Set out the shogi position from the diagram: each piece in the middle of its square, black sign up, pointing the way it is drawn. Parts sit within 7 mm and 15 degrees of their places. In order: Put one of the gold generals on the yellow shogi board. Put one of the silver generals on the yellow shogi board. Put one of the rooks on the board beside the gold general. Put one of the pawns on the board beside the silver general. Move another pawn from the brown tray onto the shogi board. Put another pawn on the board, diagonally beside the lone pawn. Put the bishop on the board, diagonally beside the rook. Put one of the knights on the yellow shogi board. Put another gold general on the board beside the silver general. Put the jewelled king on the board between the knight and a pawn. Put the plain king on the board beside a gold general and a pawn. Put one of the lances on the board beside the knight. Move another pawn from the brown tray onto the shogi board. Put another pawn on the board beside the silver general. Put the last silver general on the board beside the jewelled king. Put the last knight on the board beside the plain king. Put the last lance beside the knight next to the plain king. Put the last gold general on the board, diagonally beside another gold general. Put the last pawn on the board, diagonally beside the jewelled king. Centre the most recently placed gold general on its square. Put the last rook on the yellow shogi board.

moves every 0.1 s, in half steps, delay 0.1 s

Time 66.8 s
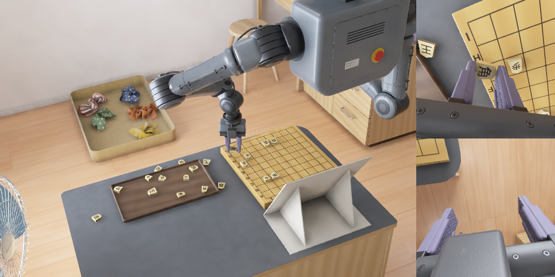C536 R584782722470595513459475588094e643763644 L507812652500600500598500481030e455716606

L622500539500570500500e555518647
L622500539500570500500e566490667
L616500538498568500500e582476664
L600502532498562500500e585486624
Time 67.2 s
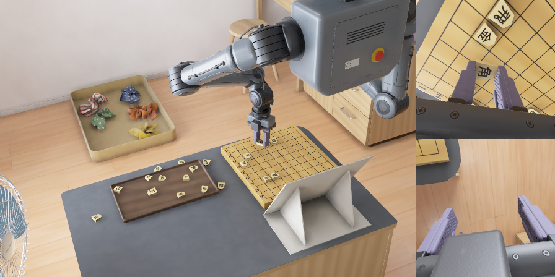C536 R584782722470595513459475587094e643763644 L534812660500600501575501433030e467721637

L584506525500550498500e574500579
L559512515500534498500e553510543
L535514510500520500500
L518508506500510500500
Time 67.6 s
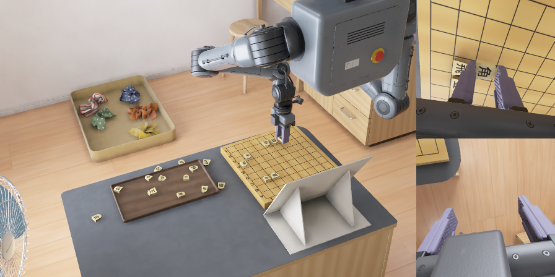C536 R584783722470595513459475588094e643763644 L552814666500600500544500410030e483720657

hold
hold
hold
L500508500
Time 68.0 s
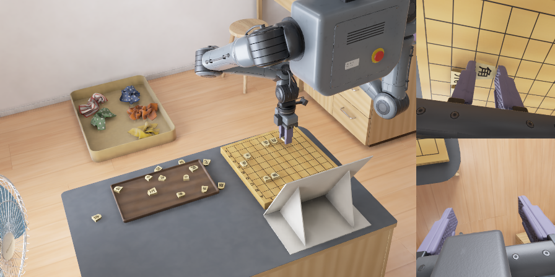C536 R584782722470595513459475587094e643763644 L554815666500600500540500408030e485721658

L500518500
L500522500502502500500
L500522500
L498516499
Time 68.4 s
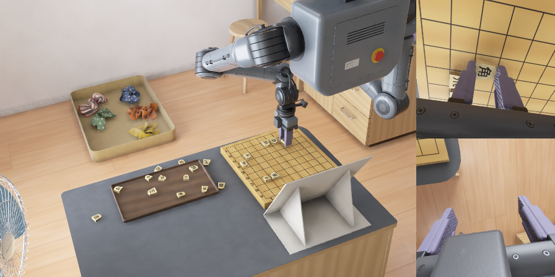C536 R584782722470595513459475588094e643763644 L554818667500600500540500408030e486722657

L500508500500500500510
L500504500500500500506
hold
hold
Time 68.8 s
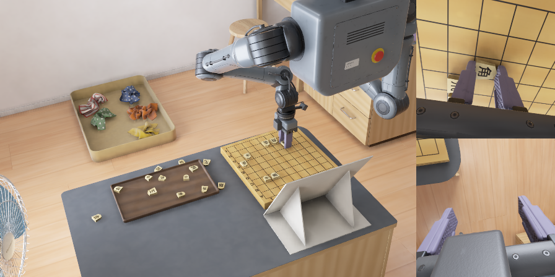C536 R584782722470595513459475588094e643763644 L554820666500600500539501408030e486723657

hold
L500500500
L500498500
L500486500
L498472500
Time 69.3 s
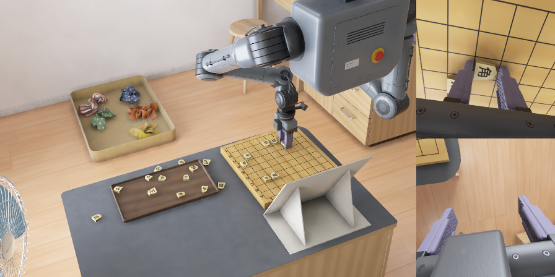C536 R584782722470595513459475588094e643763644 L554820666500600500539500408036e486723657

L489462498500496500500
L474462496498490500503e473468500
L451476493500480500500e455468484
L427492488500472500500
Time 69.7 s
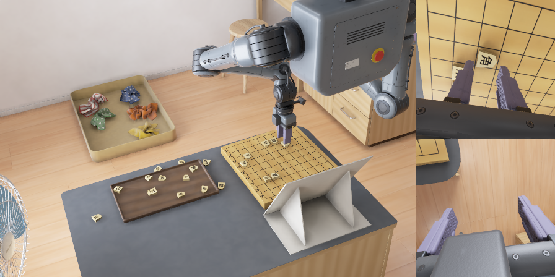C536 R584782722470595513459475587094e643763644 L551813666500600500543500409036e482719657

L406500483498466500500
L391502483500460500500
L387502482500458500500
L384500480500458500500
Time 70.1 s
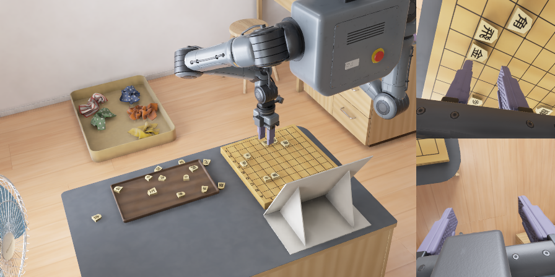C536 R584782722470595513459475587094e643763644 L528812663500600500567500426039e462712638

L385500482500458500500
L385500482500456500500
L384500480500456500500
L384500480500458500500e472464414
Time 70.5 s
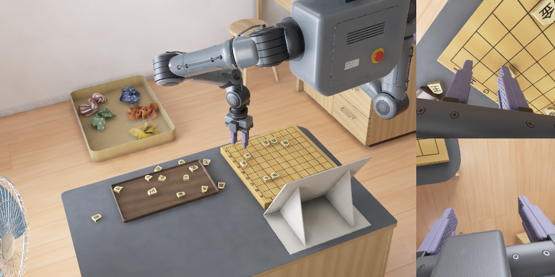C536 R584782722470595513459475588094e643763644 L506812659500600500586500448039e453706622

L385500482500458500500e480466425
L385500482500456500500e485470429
L384500480500456500500e491476436
L387500482500458500500e494478448
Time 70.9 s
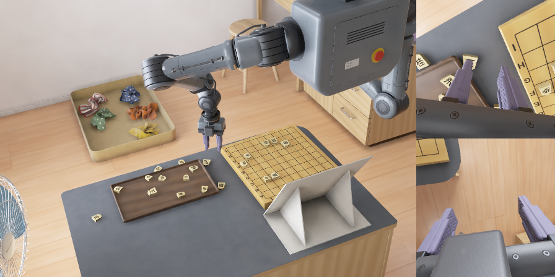C536 R584782722470595513459475587094e643763644 L481812655500600500598500479039e448699604

L387500482500458500500e497480460
L385502482500458502500
L384514480500458502500
L389526481500458500500
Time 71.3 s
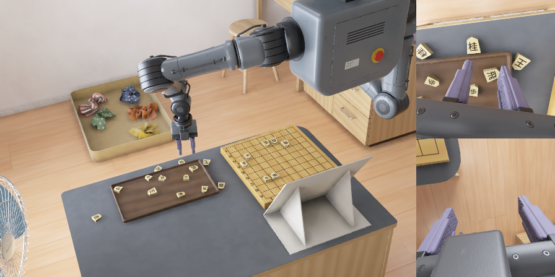C536 R584782722470595513459475587094e643763644 L455812651500600500599500512039e447695595

L402530484500462500500
L419530488500470500500
L444528491500480502500
L466520494500486502500
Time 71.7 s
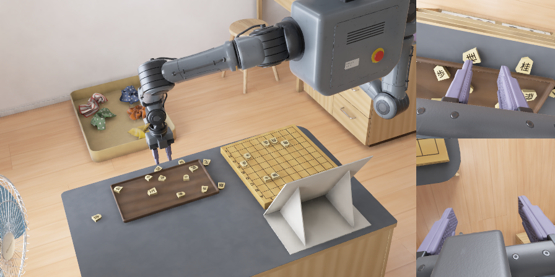C536 R584782722470595513459475588094e643763644 L433818647501600500592499539039e448697596

L485510497
hold
hold
hold
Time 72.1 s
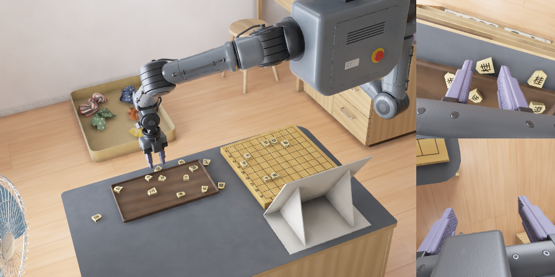C536 R584782722470595513459475587094e643763644 L429821647500600500589500545039e448699597

L502514500
L502526501500498500500
L504528501
L502522501
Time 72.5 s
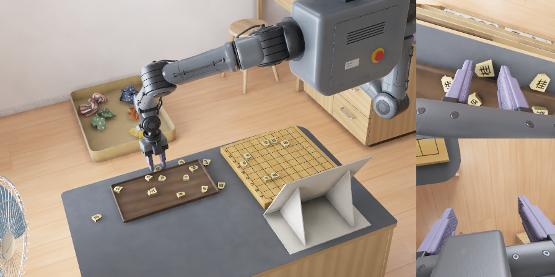C536 R584782722470595513459475588094e643763644 L429826647500600500589500546039e449702599

L500516498
L498510499500500500487
hold
L500500502
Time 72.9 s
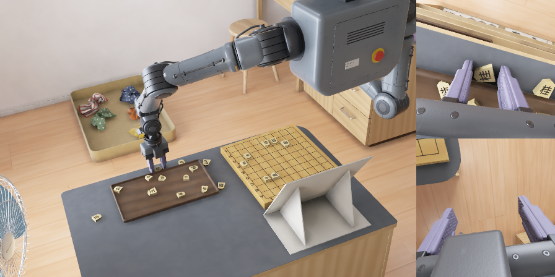C536 R584782722470595513459475588094e643763644 L429828646500600500589500546039e449703600

hold
hold
hold
L500496500
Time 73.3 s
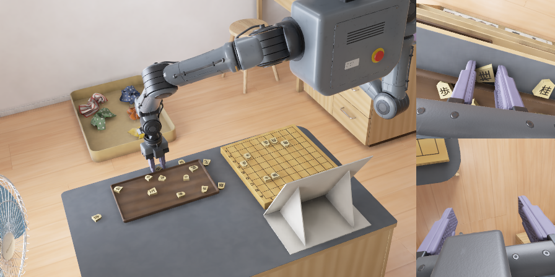C536 R584782722470595513459475588094e643763644 L429828647500600500589500546030e449703601

L500484500500500500494
L502468501
L511454504500496500500
L526450506500488500500
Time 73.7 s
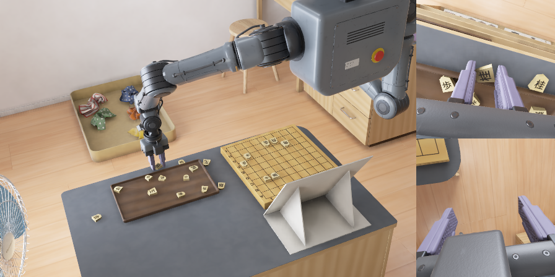C536 R584782722470595513459475587094e643763644 L430821647500600500588500547030e448699597

L550448513500478500500
L576454519500470498500e496478484
L601472528500460498500e499492502
L616492532498454500500e500510518
